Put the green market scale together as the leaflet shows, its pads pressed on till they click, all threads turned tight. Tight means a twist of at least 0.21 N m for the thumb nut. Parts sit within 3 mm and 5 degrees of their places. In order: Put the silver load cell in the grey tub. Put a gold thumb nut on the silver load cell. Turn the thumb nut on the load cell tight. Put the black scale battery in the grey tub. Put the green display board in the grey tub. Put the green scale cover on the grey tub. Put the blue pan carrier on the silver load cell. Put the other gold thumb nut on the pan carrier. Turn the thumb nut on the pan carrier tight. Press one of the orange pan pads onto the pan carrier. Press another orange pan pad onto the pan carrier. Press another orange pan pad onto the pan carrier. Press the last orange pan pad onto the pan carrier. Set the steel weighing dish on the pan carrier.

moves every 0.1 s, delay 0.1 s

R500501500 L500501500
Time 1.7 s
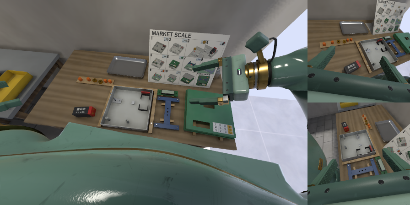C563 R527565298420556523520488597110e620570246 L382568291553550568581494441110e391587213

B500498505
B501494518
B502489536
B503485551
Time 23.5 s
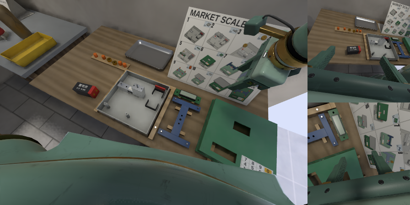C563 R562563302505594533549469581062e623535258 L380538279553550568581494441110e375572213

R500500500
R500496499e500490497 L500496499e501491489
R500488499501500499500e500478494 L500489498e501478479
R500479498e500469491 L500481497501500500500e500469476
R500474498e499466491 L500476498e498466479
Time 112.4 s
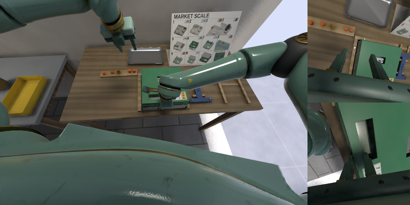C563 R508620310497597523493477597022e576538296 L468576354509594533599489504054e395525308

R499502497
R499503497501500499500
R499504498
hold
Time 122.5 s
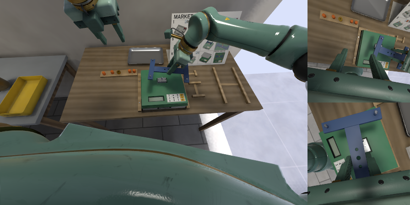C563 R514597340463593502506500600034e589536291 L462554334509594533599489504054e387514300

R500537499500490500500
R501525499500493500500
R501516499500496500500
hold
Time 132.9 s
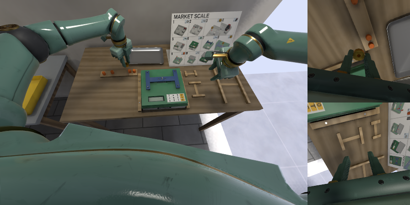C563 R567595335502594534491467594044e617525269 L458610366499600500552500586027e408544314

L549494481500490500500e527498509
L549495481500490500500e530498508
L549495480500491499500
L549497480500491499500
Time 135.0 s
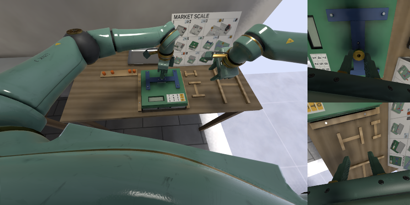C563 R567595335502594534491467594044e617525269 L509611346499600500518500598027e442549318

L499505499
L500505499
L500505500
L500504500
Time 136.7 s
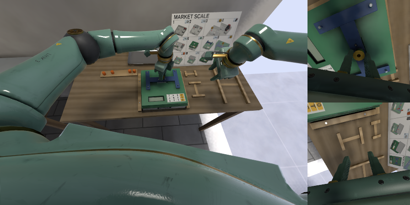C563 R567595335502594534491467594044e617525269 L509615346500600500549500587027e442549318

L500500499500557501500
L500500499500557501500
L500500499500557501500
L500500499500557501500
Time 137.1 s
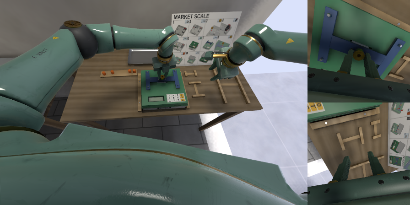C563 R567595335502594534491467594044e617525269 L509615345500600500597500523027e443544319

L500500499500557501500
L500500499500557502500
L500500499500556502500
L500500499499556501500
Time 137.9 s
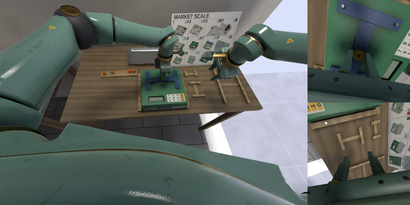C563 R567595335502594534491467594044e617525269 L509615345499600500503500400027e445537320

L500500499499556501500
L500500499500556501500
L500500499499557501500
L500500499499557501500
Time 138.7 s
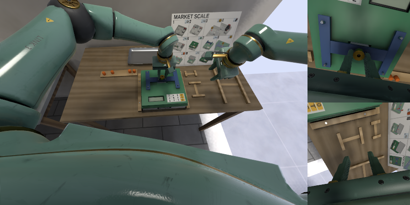C563 R567595335502594534491467594044e617525269 L509615346500600500400500507027e446532320

L500501499500533502500
L500500499500513501500
hold
L499500500500496500500
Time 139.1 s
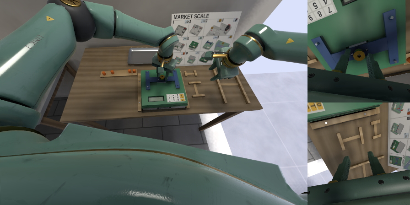C563 R567595335502594534491467594044e617525269 L509615345500600500411499546040e447531320

L499501500500476500500
L500501500500455500500e498508500
L500501499500445499500
L499501499501443499500
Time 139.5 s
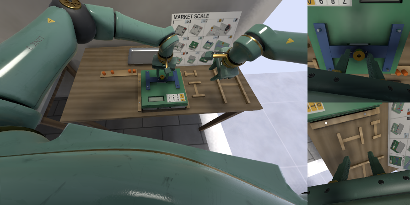C563 R567595335502594534491467594044e617525269 L509615346499600500400499504040e447532320

L499500500501443499500
L500500500501443499500
L500501499500444499500
L500501499500444499500
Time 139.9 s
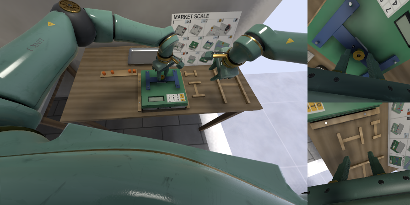C563 R567595335502594534491467594044e617525269 L509615346499600500430500429040e446535320

L500500500501443500500
L500500500501443500500
L500501499501443499500
L500501499501444499500
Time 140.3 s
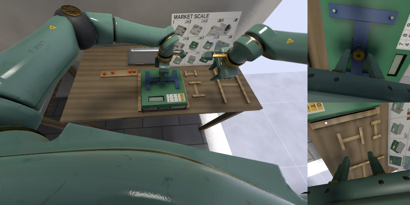C563 R567595335502594534491467594044e617525269 L509615346499600500505500400040e445537320

L500501499500444499500
L500500500500443499500
L500501500501443499500
L499501500501443500500
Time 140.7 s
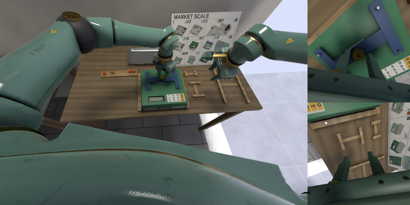C563 R567595335502594534491467594044e617525269 L509615346500600499578500437040e444540320

L500500499501444500500
L500500499500443499500
L500500499501443499500
L500501499501443499500
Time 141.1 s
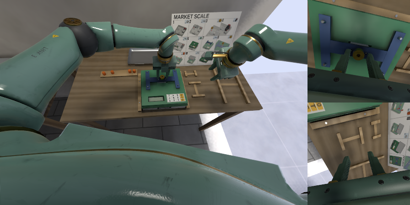C563 R567595335502594534491467594044e617525269 L509615346500600500599500515040e443543320

L500501500501444499500
L500501500500444499500
L500501499500443500500
L500501499500443500500e500514497
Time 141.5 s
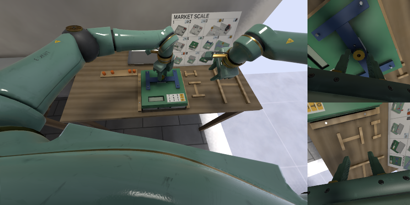C563 R567595335502594534491467594044e617525269 L509615346500600500555500583040e442547319

L500501500501444499500
L499501500501447499500
L500500500500466500500
L500500499500488500500
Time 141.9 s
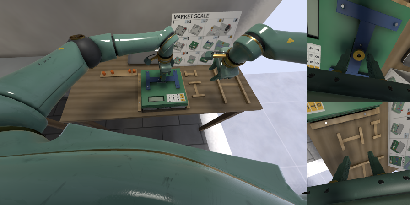C563 R567595335502594534491467594044e617525269 L509615345500600500481500598040e442552318

hold
hold
L500501500500500500478
hold
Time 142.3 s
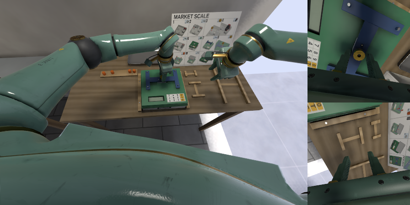C563 R567595335502594534491467594044e617525269 L509615345500600500477500597040e442552318

hold
hold
L500501499500504500500
L500501499500523500500
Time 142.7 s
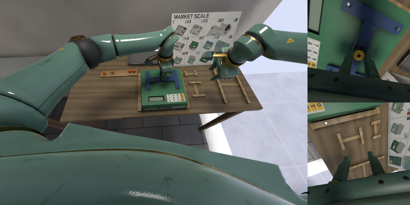C563 R567595335502594534491467594044e617525269 L509615346500600500477500597027e442552317

L500501499500544501500
L500501499500555501500
L500501499499557501500
L500501499499557501500
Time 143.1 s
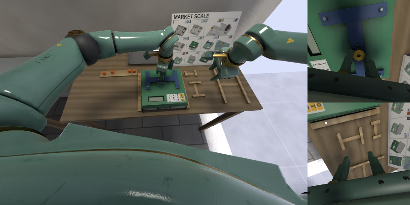C563 R567595335502594534491467594044e617525269 L509615345500600500539500592027e442549318

L499501499500557501500
L499500500500556500500
L500500500500556501500
L500500500500557501500
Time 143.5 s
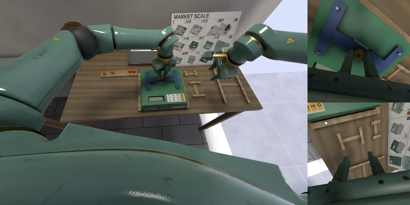C563 R567595335502594534491467594044e617525269 L509615345500600500591500542026e443545319

L500500500500557501500
L500500500500557501500
L500500500500557501500
L500500500500557501500
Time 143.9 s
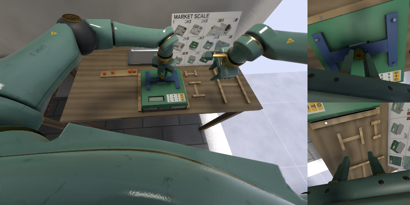C563 R567595335502594534491467594044e617525269 L509615345500600500588500452026e444541320

L501500500500557501500
L501500500500557501500
L501500500500556501500
L501500499500556501500
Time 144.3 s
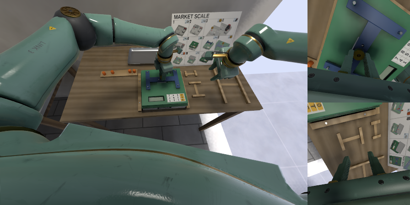C563 R567595335502594534491467594044e617525269 L509615345500600500523500403026e445537320

L501500499500557501500
L501500499499557501500
L501500499499557501500
L501500499499557501500
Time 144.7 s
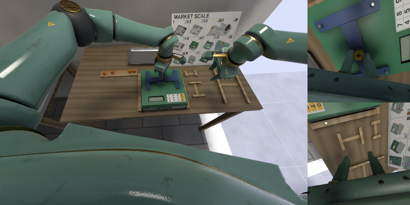C563 R567595335502594534491467594044e617525269 L509615346499600500444500417026e446535320

L501500498499557501500
L501500498499557501500
L500500498499557501500
L500500498499557501500
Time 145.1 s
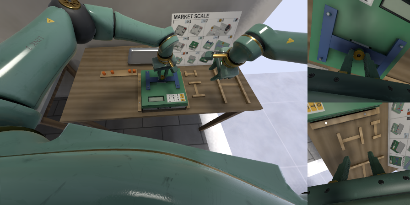C563 R567595335502594534491467594044e617525269 L509615346500600501401500486026e447532320

L500500498499553501515
L500500498500533501500
L500500498500512501500
hold
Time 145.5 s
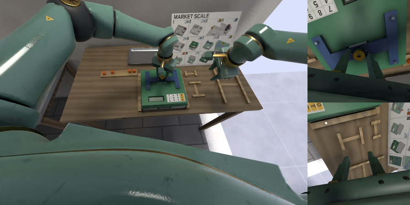C563 R567595335502594534491467594044e617525269 L509615345500600500411500545041e447531320

L499501500500496500500
L499501500500477500500
L500501499500456500500e498507500
L500500499500445499500
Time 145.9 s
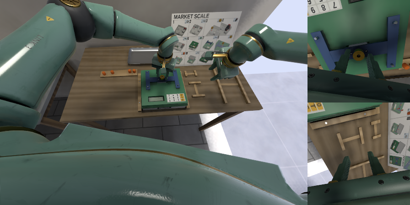C563 R567595335502594534491467594044e617525269 L509615345499600500403499525041e447531320

L500500500501443499500
L499501500501443499500
L500501499500443499500
L500500500500444499500
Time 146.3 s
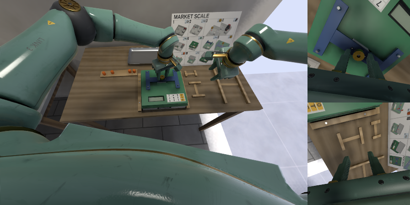C563 R567595335502594534491467594044e617525269 L509615345499600500416500445041e446534320

L500500500500444499500
L500501499501443499500
L500501499501443500500
L500501500501443500500
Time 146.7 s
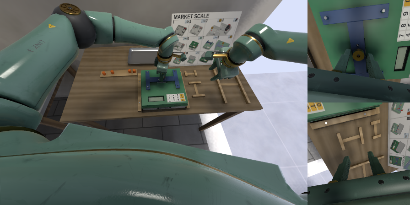C563 R567595335502594534491467594044e617525269 L509615345500600500485500401041e445536320

L500501500500443499500
L500500499501443499500
L499500499501444499500
L499501499501444499500
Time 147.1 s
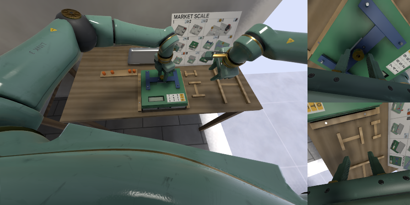C563 R567595335502594534491467594044e617525269 L509615345499600500563500422041e445539320

L500501500500443499500
L500500500500443499500
L500500500501444499500
L500501499501444500500
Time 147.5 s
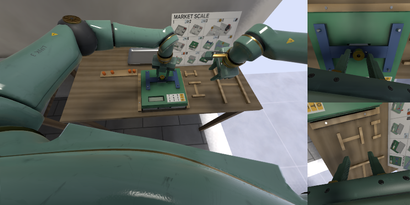C563 R567595335502594534491467594044e617525269 L509615345500600500600500494041e443542320

L500501499500443500500
L500501499500443499500e499513498
L500501500501443499500
L500501499501443499500
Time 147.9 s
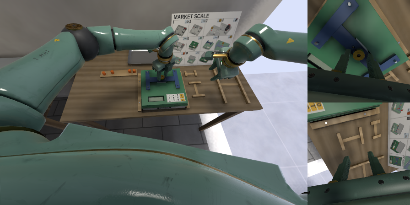C563 R567595335502594534491467594044e617525269 L509615345500600500578500562041e443546319

L500500499500444499500
L500500500500444499500
L500501500500447500500
L500501499500466500500
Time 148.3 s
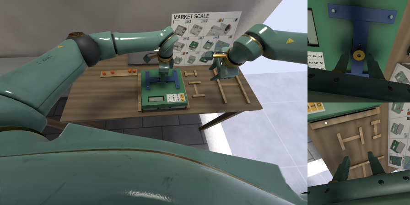C563 R567595335502594534491467594044e617525269 L509615345500600500507500600041e442550318

hold
L499500500501498500500
hold
hold
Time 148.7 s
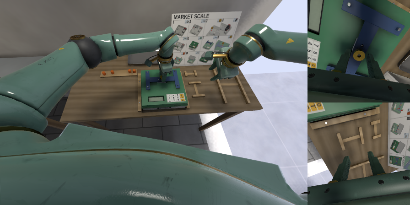C563 R567595335502594534491467594044e617525269 L509615345500600500476500597041e442552318

L500501499500501500478
hold
hold
hold
L500501499499504500500
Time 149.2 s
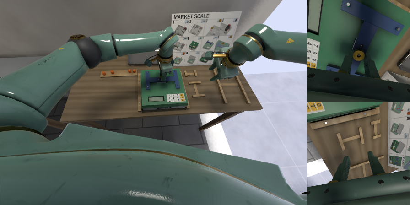C563 R567595335502594534491467594044e617525269 L509615346500600500477499597027e442552318

L500501499499523500500
L500501499500544501500
L500501499500554501500
L500501499499556501500
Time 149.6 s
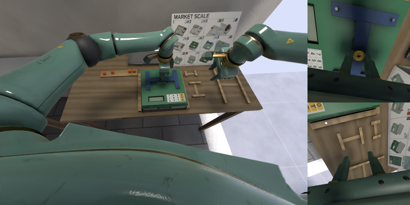C563 R567595335502594534491467594044e617525269 L509615346500600500509500600027e442550318

L500501499499557501500
L500501499500557501500
L500501499500557501500
L500501499500557501500
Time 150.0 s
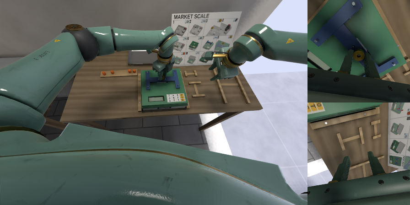C563 R567595335502594534491467594044e617525269 L509615346500600500573500568027e443546319

L500501499500556502500
L500501499500557502500
L500500499499557501500
L500500499499557501500
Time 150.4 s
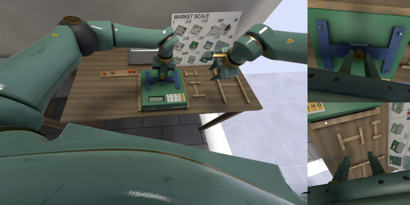C563 R567595335502594534491467594044e617525269 L509615346500600501598501481027e444541320

L500500499500556501500
L500500499500556501500
L500500499500557501490
L500500499500557501500
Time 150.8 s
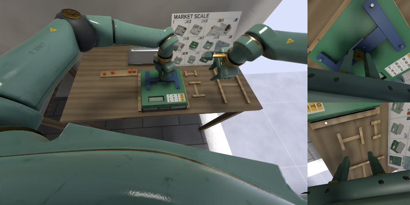C563 R567595335502594534491467594044e617525269 L509615345500600500561500421027e445538320

L500500499500557501500
L500500499499557501500
L500500499499557501500
L500500499499557501500
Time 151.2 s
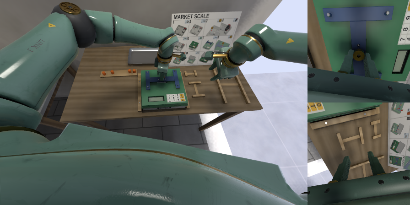C563 R567595335502594534491467594044e617525269 L509616345500600501482501402026e446535320

L500500499500557501500
L500501499500556501500
L500501499499556501500
L500501499499557501500
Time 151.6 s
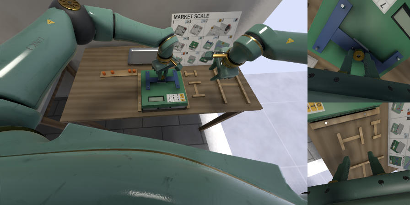C563 R567595335502594534491467594044e617525269 L509616345500600501410500456026e446533320

L500501499500557501500
L500501499500553501514
L500501499500534501500
hold
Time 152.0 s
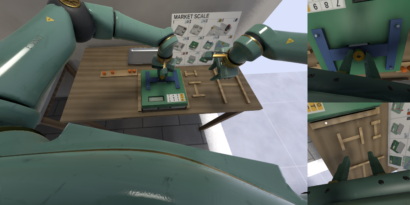C563 R567595335502594534491467594044e617525269 L509616345500600500404500527028e447531320

hold
L500500500500496500500
L500500500500477500500
L500500500500456500500e497506500
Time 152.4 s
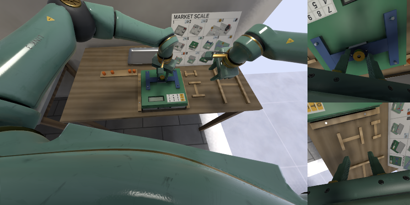C563 R567595335502594534491467594044e617525269 L509616345500600500410500544040e447531320

L499500500501445499500
L499501500501443499500
L499501499500443499500
L500501499500443499500
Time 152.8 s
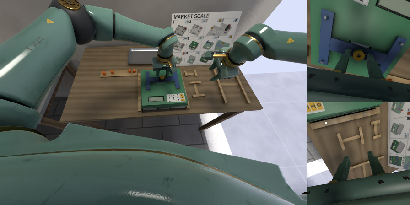C563 R567595335502594534491467594044e617525269 L509615345500600500404500473040e446533320

L500500500501444499500
L500500500501444499500
L500501499500443499500
L500501499500443499500
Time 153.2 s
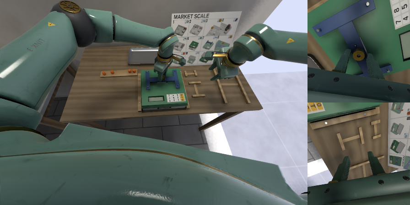C563 R567595335502594534491467594044e617525269 L509615345500600500454500411040e446535320

L500500500501443499500
L500501500501443499500
L500501499500443499500
L500501499500444499500
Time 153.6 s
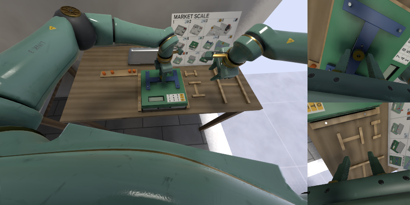C563 R567595335502594534491467594044e617525269 L509615345500600500526501403040e445538320

L500500500501444499500
L499501499501443500500
L500500500500443499500
L500501500500443499500
